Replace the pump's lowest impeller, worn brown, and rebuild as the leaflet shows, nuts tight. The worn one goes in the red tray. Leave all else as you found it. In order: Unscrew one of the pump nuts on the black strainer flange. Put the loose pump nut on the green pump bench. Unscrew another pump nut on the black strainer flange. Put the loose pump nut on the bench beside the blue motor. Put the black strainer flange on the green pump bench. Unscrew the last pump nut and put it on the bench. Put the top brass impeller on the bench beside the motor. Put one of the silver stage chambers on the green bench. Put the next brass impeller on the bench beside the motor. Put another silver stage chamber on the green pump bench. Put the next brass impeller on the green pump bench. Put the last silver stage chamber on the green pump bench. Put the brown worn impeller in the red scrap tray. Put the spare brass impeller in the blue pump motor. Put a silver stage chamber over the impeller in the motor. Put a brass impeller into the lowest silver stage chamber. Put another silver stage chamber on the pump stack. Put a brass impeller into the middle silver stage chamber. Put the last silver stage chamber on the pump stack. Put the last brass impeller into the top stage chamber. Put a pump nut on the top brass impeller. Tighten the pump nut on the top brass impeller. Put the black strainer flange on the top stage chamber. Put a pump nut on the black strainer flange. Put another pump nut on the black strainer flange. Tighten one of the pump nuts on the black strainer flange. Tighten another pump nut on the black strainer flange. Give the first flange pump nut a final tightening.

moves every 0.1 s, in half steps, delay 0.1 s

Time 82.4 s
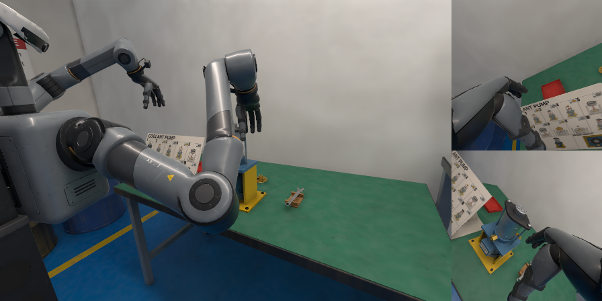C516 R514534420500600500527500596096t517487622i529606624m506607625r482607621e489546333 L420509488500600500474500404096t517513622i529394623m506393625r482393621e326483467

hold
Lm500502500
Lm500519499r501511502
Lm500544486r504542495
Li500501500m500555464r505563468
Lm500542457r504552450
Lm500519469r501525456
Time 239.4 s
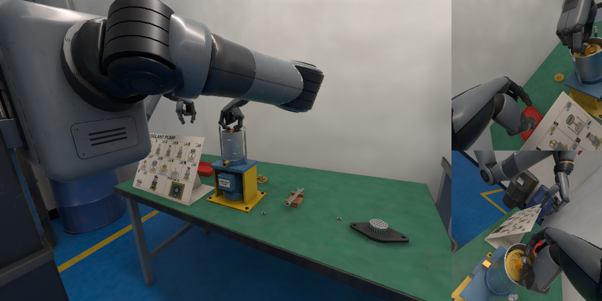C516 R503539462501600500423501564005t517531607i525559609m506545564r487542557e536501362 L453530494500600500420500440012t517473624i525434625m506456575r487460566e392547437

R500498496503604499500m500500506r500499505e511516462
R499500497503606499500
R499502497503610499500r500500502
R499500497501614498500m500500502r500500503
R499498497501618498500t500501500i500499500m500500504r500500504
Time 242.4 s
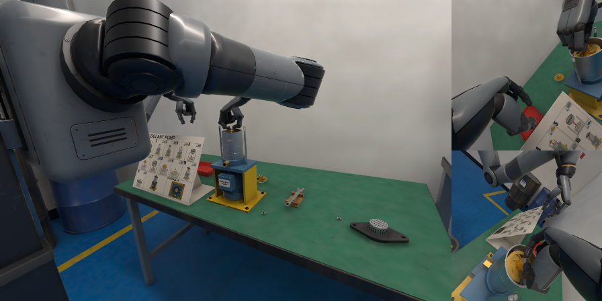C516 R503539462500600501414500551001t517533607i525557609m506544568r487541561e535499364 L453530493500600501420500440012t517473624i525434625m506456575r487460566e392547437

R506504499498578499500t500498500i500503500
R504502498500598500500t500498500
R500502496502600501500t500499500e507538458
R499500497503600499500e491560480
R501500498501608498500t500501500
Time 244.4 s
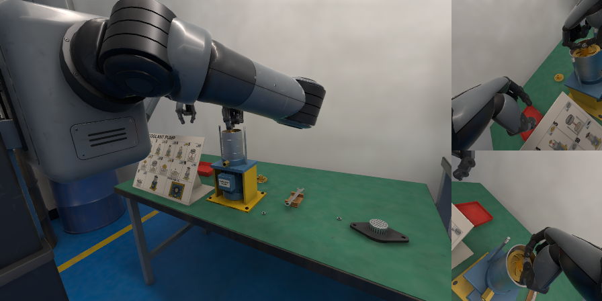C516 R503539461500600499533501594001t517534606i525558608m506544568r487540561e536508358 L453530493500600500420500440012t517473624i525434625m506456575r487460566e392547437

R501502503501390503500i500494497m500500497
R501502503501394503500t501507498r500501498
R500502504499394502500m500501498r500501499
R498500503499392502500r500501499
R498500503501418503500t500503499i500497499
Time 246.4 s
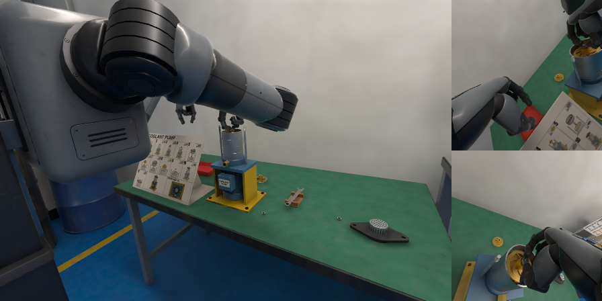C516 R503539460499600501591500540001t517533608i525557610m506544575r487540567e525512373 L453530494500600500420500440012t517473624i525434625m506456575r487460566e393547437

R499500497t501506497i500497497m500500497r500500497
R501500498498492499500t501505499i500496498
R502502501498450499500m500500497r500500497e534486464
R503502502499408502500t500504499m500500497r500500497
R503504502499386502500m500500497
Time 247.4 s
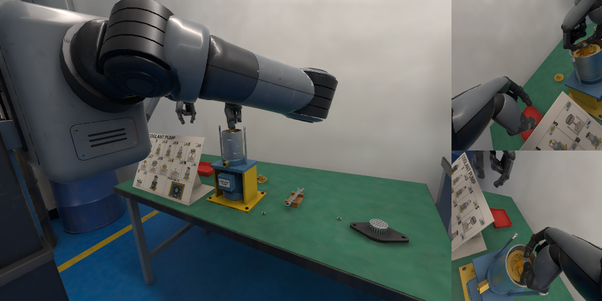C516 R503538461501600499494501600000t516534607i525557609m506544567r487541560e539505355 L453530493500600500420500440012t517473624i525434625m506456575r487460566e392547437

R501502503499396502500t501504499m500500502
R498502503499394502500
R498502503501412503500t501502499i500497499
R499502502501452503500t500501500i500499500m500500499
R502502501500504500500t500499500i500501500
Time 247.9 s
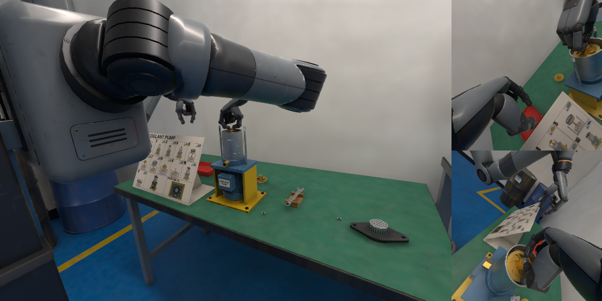C516 R503538461500600500416500555000t517534607i525557609m506544568r487541560e535501364 L453530493500600501420500440012t517473624i525434625m506456575r487460566e393547437

R503504499498560499500t499498500i500502500
R504504498500596500500i500503500
R502502497502606501500e517518449
R502500497502604501500
R499500497501608498500
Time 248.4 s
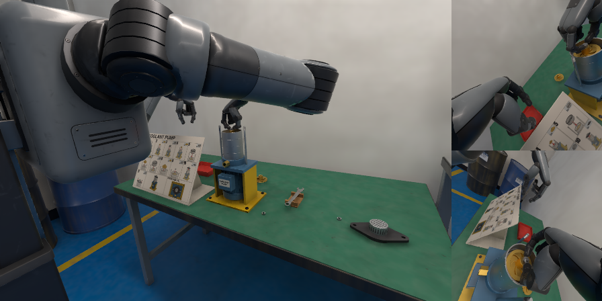C516 R504539461500600499456501590004t516532607i525560609m506544567r487541560e539503355 L453529493500600500420500440012t517473624i525434625m506456575r487460566e393547437

R499500497501612498500
R498500499503616499500
R499498497502618497500t501503500i500498500m500500508r500499506
R499498497500620496500t501506500i499495500
R497498498501616498500m500500506
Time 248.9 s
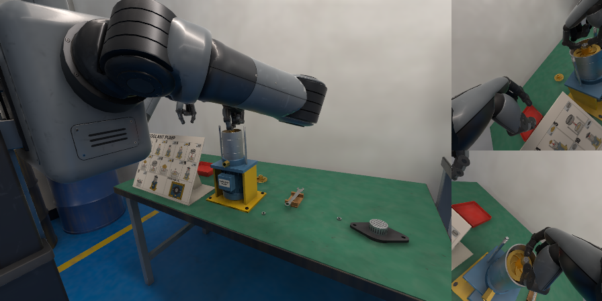C516 R504539460499600500556501583003t516532607i525560609m506544569r487541562e534509361 L453530493500600500420500440012t517473624i525434625m506456575r487460566e393547437

R496498500499578497500t501500500i500499500
R497500501t502502498i500498498m500500499
Rt502503498i500497497m500500497r500500498
R501502498500494500500t501504498i500496498r500500497
R502502501500458500500t501504499m500500497
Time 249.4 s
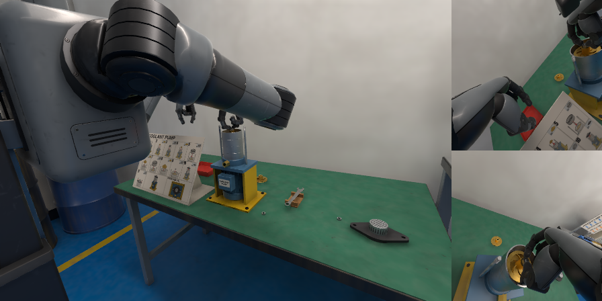C516 R503539460500600500592500540000t517534607i525558609m506544574r487540566e525511373 L453530494500600500420500440012t517473624i525434625m506456575r487460566e392547437

R503502502498414499500m500500497r500500497e550484437
R503502502499390502500m500500497r500500497
R503504502499384502500m500500497
R501504503499384502500m500500497r500501498
R501504503499386502500m500500499
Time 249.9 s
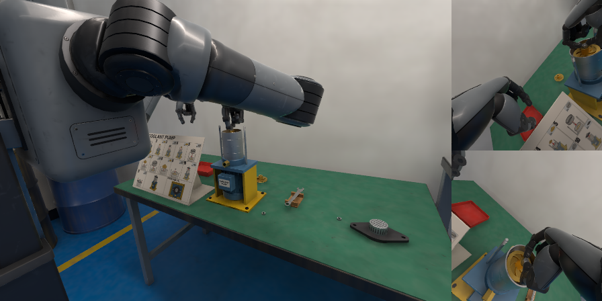C516 R503538460500600499539501592000t517534607i525558609m506544569r487540561e535508359 L453529493500600500420500440012t517473624i525434625m506456575r487460566e392547437

R501504503501388503500r500501500
R501504503501392503500
R498502503499394502500m500500501
R498502503499392502500
R498502503501408503500t500502499i500498499
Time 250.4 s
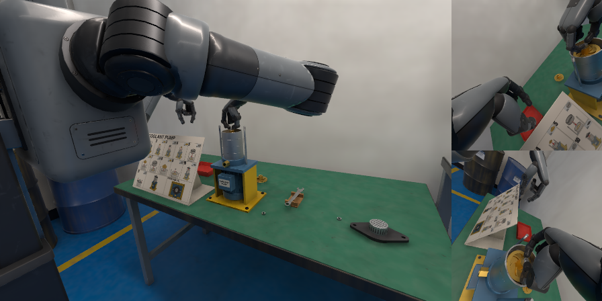C516 R503538461501600499442501581000t517534607i525558609m506544568r487541561e538502358 L453529493500600501420500440012t517473624i525434625m506456575r487460566e392547437

R499502502501448503500t500501500i500499500m500500499
R500502500500498500500t500499500i500501500
R503502499500554500500t500498500i500502500
R504504498500594500500i500503500
R502502497500606500500
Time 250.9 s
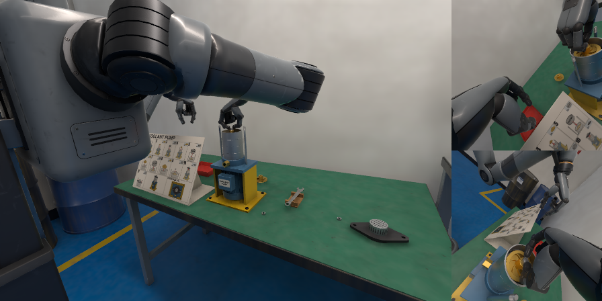C516 R503539462501600500424501565002t517533607i525558609m506544568r487542561e536501362 L453530494500600500420500440012t517473624i525434625m506456575r487460566e392547437

R500500496503604499500e509518466
R499500497503608499500
R501500498503612499500
R498498499501616498500
R497498498501618498500t500502500i500499500m500500507r500499506
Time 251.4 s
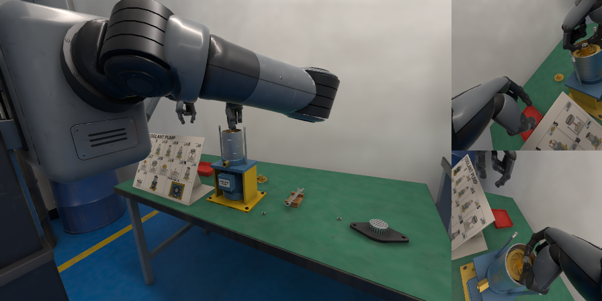C516 R504539461500600499513501599004t517532607i525561609m506544567r487542561e538506355 L453530493500600500420500440012t517473624i525434625m506456575r487460566e393547437

R497496498502620497500t500506500i499495500
R497498498502618497500t500501500m500500506
R497498498500584496500i500495500
R497498501499536497500t502502499i500499499
Rt501504498i500498497m500500498r500500498
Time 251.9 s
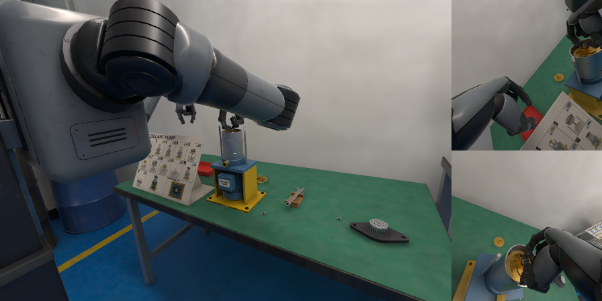C516 R503539460500600501591500542001t517533608i525557610m506544575r487541566e526512372 L453530494500600500420500440012t517473624i525434625m506456575r487460566e392547437

Ri500498498m500500497r500500497
Rt501504499
R502502501498466499500i500497499m500500497r500500497e525488475
R503502502497418501500m500500497r500500497
R504504500499390502500t501504499i500496498m500500497
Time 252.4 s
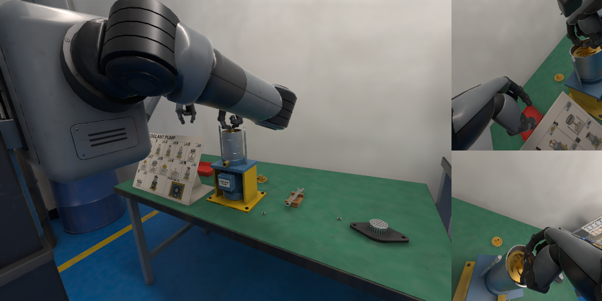C516 R503538460500600500588500548000t517534607i525558609m506544571r487541563e527511372 L453530494500600500420500440012t517473624i525434625m506456575r487460566e392547437

R503504502501382503500m500500497r500500497e551484421
R503504502499382502500t501505498m500500497
R502504504499384502500t501506498i500495498m500500497r500501498
R501504503499388502500i500494498
R501504503501394503500t501507497i500494497m500501498r500501499
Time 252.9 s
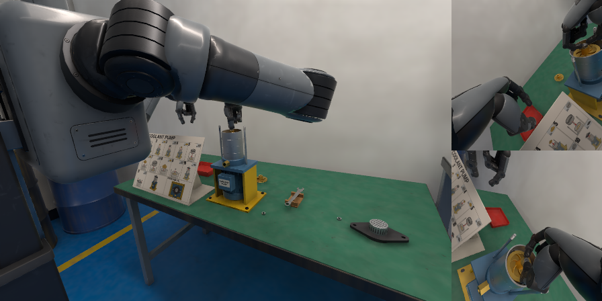C516 R503538461501600499500501600000t517534607i525558608m506544567r487541559e538505355 L453530493500600500420500440012t517473624i525434625m506456575r487460566e393547437

R501504503501396503500t501507497i499493496r500501499
R500502504499394502500t501508497r500501498
R498502503499402502500t501505498i500495498r500500499
R498502503501440503500t500502499i500498499r500499500
R501502503501488503500t500499500i500501500r500499501
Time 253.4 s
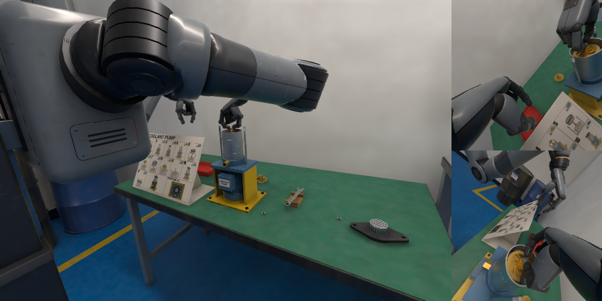C516 R503538461501600500418501557000t517534607i525558609m506545565r487542557e536501363 L453529493500600501420500440012t517473624i525434625m506456575r487460566e393547437

R502502501500544500500t500499500i500502500
R503504499499588497500t500498500i500503500
R502502497501604498500e521514443
R500500496502604501500
R499500497503606499500
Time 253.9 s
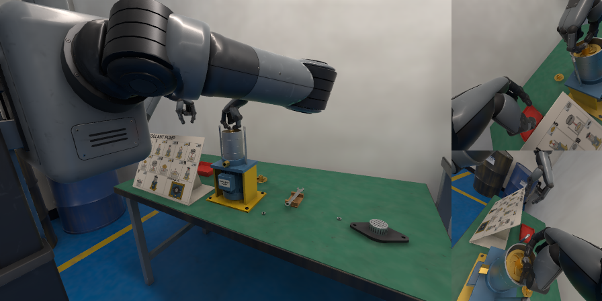C516 R504539461501600499451501587004t517532607i525560608m506545565r487541558e539502356 L453530493500600500420500440012t517473624i525434625m506456575r487460566e393547437

R501500498503612499500
R501500498503616499500m500499501r500500501
R499498497501616498500m500499505r500499504
R497496498500618496500t500505501i499496501m500499510r500499508
R497498498500620496500
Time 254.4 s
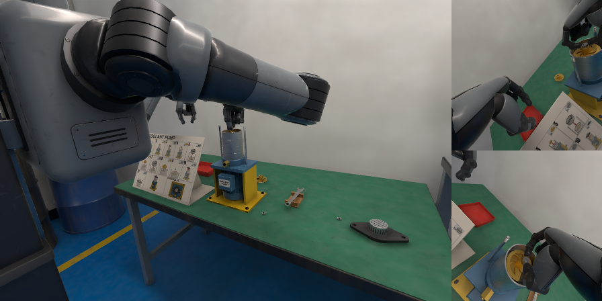C516 R504539460499600500550501587004t517532607i525561608m506544566r487541559e535508360 L453530493500600500420500440012t517473624i525434625m506456575r487460566e392547437

R497498498499592497500t501500500i500495500
R497500501499544497500t502501499i500499499
R500502500499510497500t502503498i500497497m500500499r500500499
R501500498498498499500m500500497r500500497
R503500499498470499500
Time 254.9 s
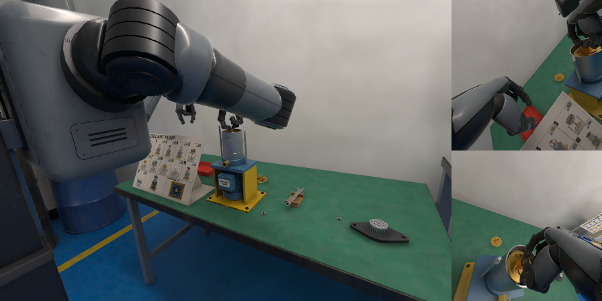C516 R503539460500600500592500540001t517534607i525558609m506544575r487540566e525511373 L453530494500600500420500440012t517473624i525434625m506456575r487460566e392547437

R503502502499426502500t500504498i500496498m500500497r500500497e545486446
R503502502499394502500t500504499i500497499m500500497r500500497
R503504502499384502500m500500497
R503504502499384502500t501505498i500496499m500500497r500501498e540478435
R501504503499386502500m500500497r500501498
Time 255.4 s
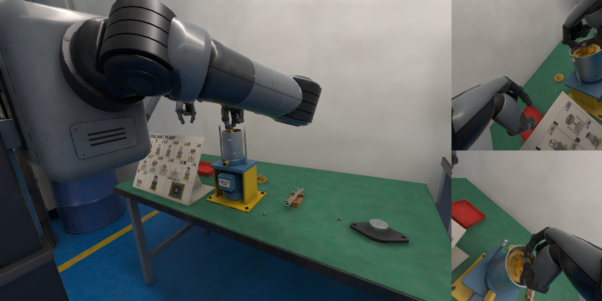C516 R503538461500600499545501589000t517534607i525558608m506544570r487540561e535508360 L453529493500600500420500440012t517473624i525434625m506456575r487460566e392547437

R501504503499390502500
R501502503501394503500t501506498i500495498m500501498
R501502503501396503500r500501499
R501502503501394503500t501507497i500494497
R498502503501398503500t501506498i500495498m500500499
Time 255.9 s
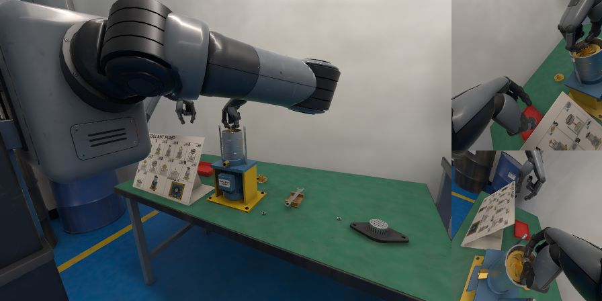C516 R503538461501600499448501585001t517534607i525558609m506545566r487542559e539501356 L453529493500600501420500440012t517473624i525434625m506456575r487460566e392547437

R498500503501432503500t500502499i500498499m500499500
R499502502499476502500t500499500i500501500r500499501
R502502501498534499500t500498500m500500501
R504504500499582497500t500498500i500503500
R502502497501602498500t500498500i500502500e523514439
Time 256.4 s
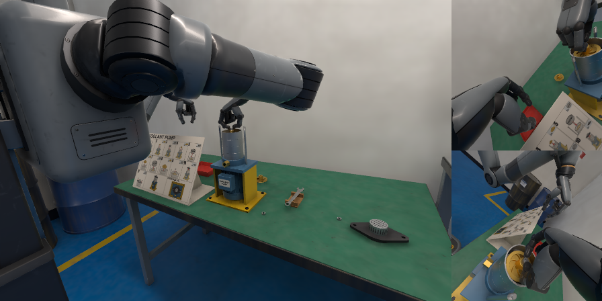C516 R503538462501600499420501560001t517533607i525558609m506544566r487542559e536500363 L453530494500600500420500440012t517473624i525434625m506456575r487460566e392547437

R500500496502604501500
R500500496503606499500
R501500498503610499500
R501500498503614499500
R499500497501618498500i500501500m500500501r500500501
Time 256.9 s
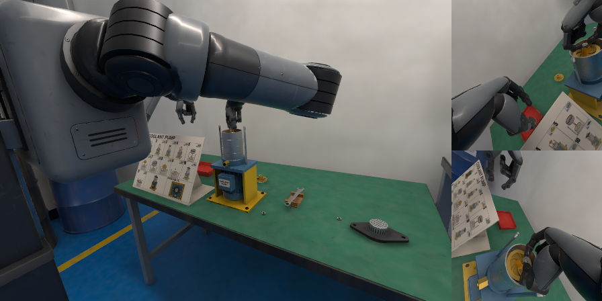C516 R504539461500600499505501600005t517531607i525560609m506544566r487541560e539504355 L453530493500600500420500440012t517473624i525434625m506456575r487460566e392547437

R498498496502620497500t500505500i499496500m500499509r500499507
R497496498500620496500
R497498498499600497500t500502500i499495500m500500506
R496498500499554497500t501501499i500499499
Rt502503499i500498498m500500498r500500499
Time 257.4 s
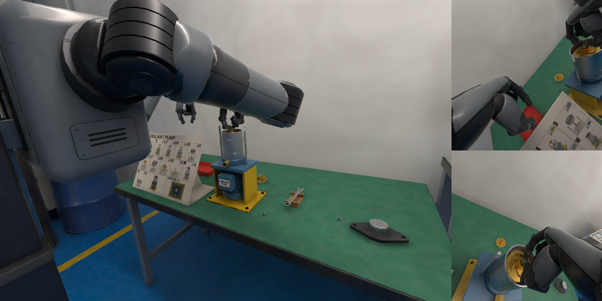C516 R503538460499600501589500545000t516534607i525558609m506543575r487540566e527510372 L453530493500600500420500440012t517473624i525434625m506456575r487460566e392547437

R501502498498502499500m500500497r500500497
Rt501504499i500496498m500500497
R501502498498482499500m500500497r500500497
R503502502500436500500t500505498i499495498m500500497r500500497
R503502502499398502500t500506498m500500497e557482427
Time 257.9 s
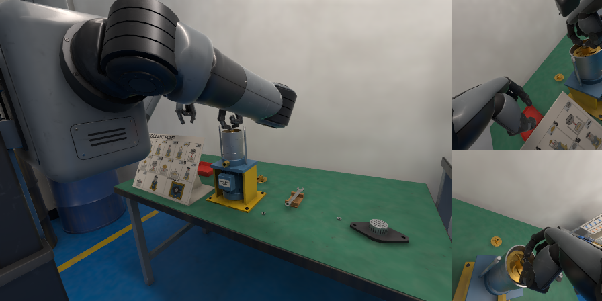C516 R503538460500600500590500544000t518534607i525558609m506544571r487540563e526510373 L453530494500600500420500440012t517473624i525434625m506456575r487460566e392547437

R503504502499384502500t501505498m500500497r500500497
R503504502499382502500m500500497
R503504502499384502500t501506498m500500497r500501498
R501504503499386502500i499494497m500501498e522470469
R501504503499392502500e514460492
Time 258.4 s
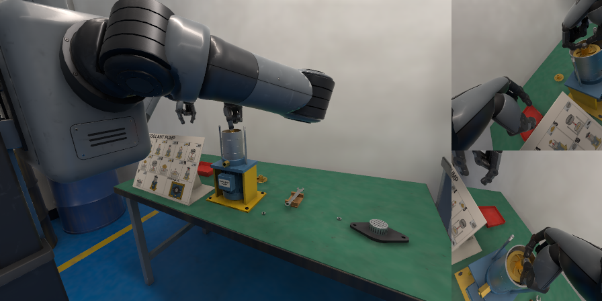C516 R503538461500600499509501600000t517534607i525558609m506544567r487541559e538505355 L453530493500600500420500440012t517473624i525434625m506456575r487460566e392547437

R501504503501396503500t502507497i500493496m500501498r500501498
R501502503501394503500
R500502504499394502500i499494497
R498502503501422503500t501503499i500497499m500500501r500500501
R499502502501466503500t499500500i500501500
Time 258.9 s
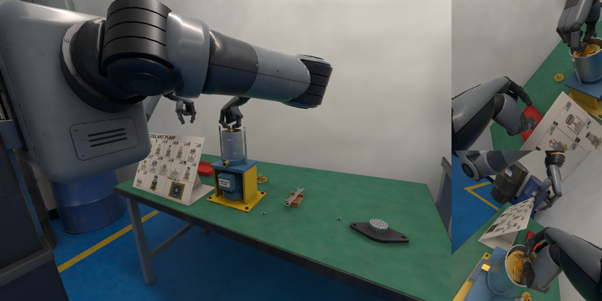C516 R503538461501600499422501562001t517534607i525558609m506545564r487542557e537499362 L453529493500600501420500440012t517473624i525434625m506456575r487460566e392547437

R502502501500522500500t499499500
R503504499500572500500t499498500i500502500
R502502497500596500500i500502500
R502500497500600500500t500498500e517508454
R501500498503600499500t500499500
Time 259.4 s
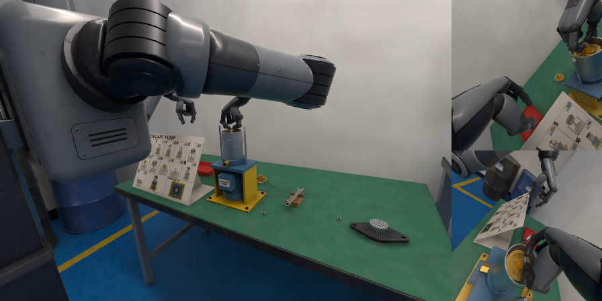C516 R504539461500600499443501582003t516532607i525560609m506545565r487542558e539499357 L453530493500600500420500440012t517473624i525434625m506456575r487460566e393547437

R501500498503602499500
R501500498501606498500
R499500497501612498500i500501500m500499502r500499501
R498498496502616497500t501502500i500499500m500499510r500498508
R497498498500618496500t501505500i500495500
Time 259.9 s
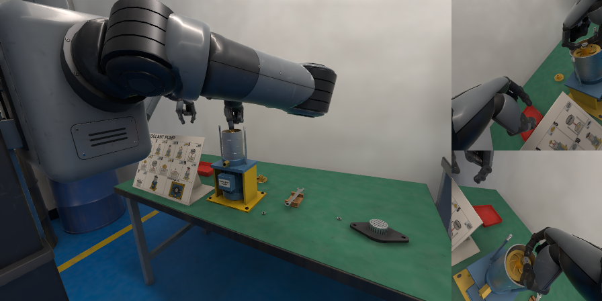C516 R504539460499600500537501593005t516531607i525560609m506545566r487542559e537504358 L453530493500600500420500440012t517473624i525434625m506456575r487460566e392547437

R497498498499616497500
R497498498499578497500t501499500i500495500
Rt501501499i500499499
Rt501503499i500497498m500500497r500500498
R501502498498494499500t501504499r500500497
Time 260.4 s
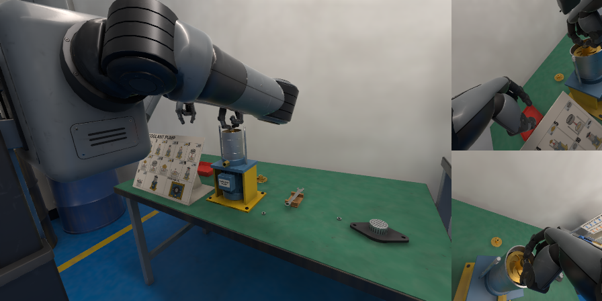C516 R503538460500600501592500540001t517533607i525557609m506544575r487540566e527508373 L453530494500600500420500440012t517473624i525434625m506456575r487460566e392547437

R502502501498458499500t501505499i500496498m500500497
R503502502497414501500m500500497r500500497e550484437
R503504502499390502500m500500497
R503504502499382502500m500500497r500501498
R503504502499384502500e534480437
